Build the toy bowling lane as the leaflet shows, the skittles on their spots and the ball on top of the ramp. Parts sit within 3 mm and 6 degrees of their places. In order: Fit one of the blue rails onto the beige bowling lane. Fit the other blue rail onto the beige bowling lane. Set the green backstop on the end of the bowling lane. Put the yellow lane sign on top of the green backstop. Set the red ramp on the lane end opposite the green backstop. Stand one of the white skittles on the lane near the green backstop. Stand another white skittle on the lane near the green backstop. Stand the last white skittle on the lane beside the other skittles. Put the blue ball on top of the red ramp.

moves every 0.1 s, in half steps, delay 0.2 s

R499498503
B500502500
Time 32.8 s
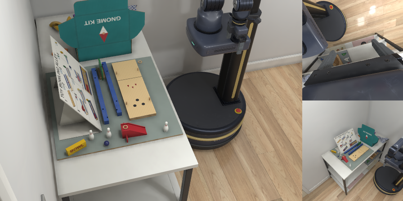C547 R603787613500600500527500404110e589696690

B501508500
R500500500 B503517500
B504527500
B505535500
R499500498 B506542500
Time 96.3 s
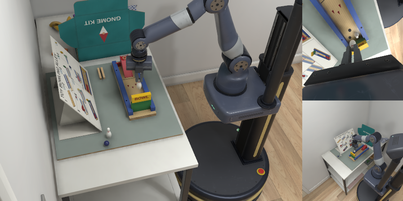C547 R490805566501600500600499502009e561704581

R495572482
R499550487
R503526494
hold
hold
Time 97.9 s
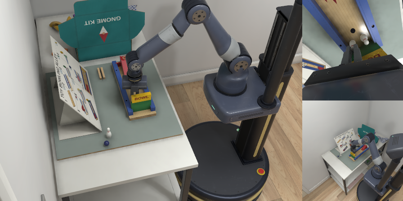C547 R486830562500600500600500502010e546713577

R501496502
R499480503
R495460503500500500507
R481440506
R464428506
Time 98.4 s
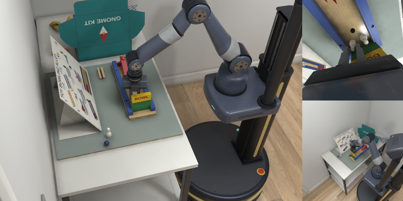C547 R486828562500600500600500502021e547713577

R450430489
R441442464
R440460437
R448476419
R455492406
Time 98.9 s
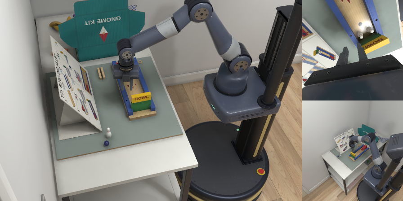C547 R477813561500600500600500502028e548712577

R460504403
R466518402
R472532405
R478548411498502501500
R481560426
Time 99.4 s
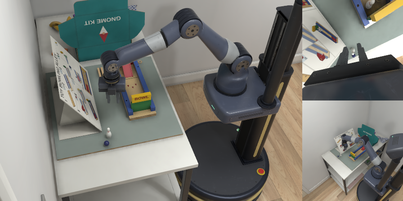C547 R463810535501600500600499502028e538725565

R489558451
R495548475
R498526492
hold
hold
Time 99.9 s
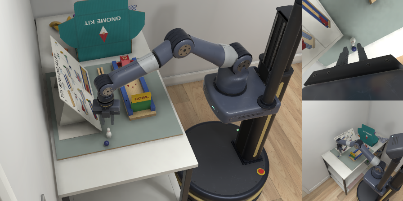C547 R459824517500600500600500501028e531739554

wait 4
R502498503
hold
hold
hold
R503512501
R503526498
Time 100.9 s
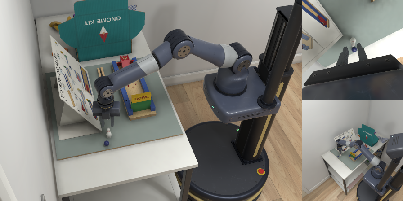C547 R459826517500600500600500501028e530740554

R503536498502500499500
R503532501
R501522502
R501510502
hold
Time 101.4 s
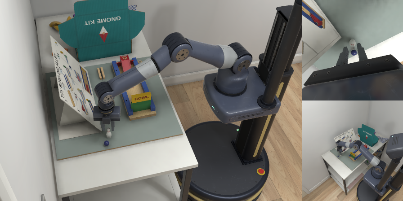C547 R460832517501600501600499501028e529743553

hold
R501498502500500500472
hold
hold
hold
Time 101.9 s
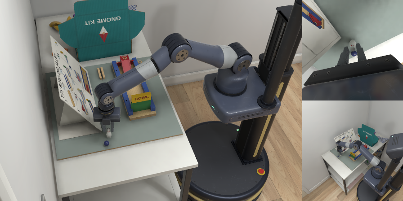C547 R459834517501600501600499501019e529743553

hold
hold
R502494503
R504476507
R505454513
R512436539
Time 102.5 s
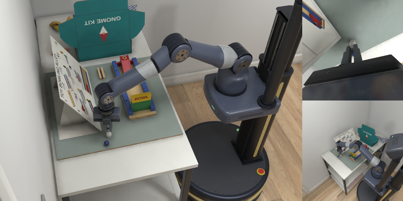C547 R459833517501600501600499501009e529743553

R521430566
R526436588
R529450596500500500500
R530462600
R532472603
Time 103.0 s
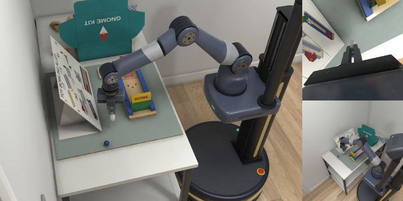C547 R464818532500600500600500501009e535729561

R538484605
R544494604
R553504599
R559516589503498501500
R566536564
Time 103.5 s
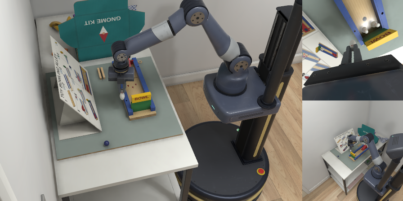C547 R473813560500600500600500501009e545715576

R565554539500500500500
R548558517
R527550503
R513530499
R504508500
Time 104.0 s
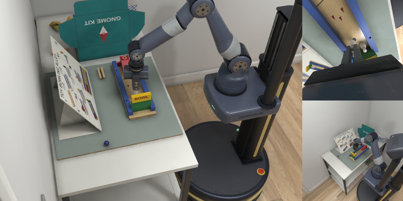C547 R488825572500600501600500502009e551709582

hold
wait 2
R500502500497498499500
R501506497
R501510497
R502508499
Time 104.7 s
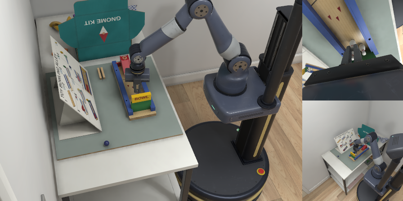C547 R489828572500600500600500502009e549711582

R501504502
R501502502500500500512
hold
hold
hold
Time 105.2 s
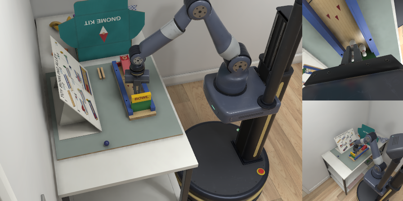C547 R489830571500600500600500502011e548711582

R502494499
R502478499
R499460498498500501520
R490440487
R482424471
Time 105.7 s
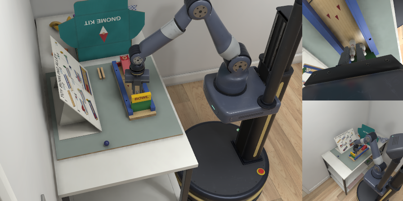C547 R489828571500600500600500502021e549711582

R471428452
R463442438502502499500
R460462424
R459482418500500500500
R458498413
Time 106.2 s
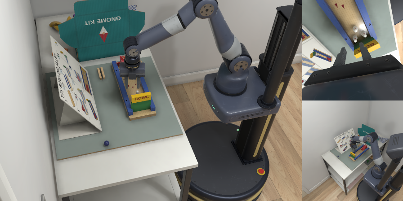C547 R483811561500600499600500502041e553708578

R460510412
R460516412
R461522414
R462528416
R465534417
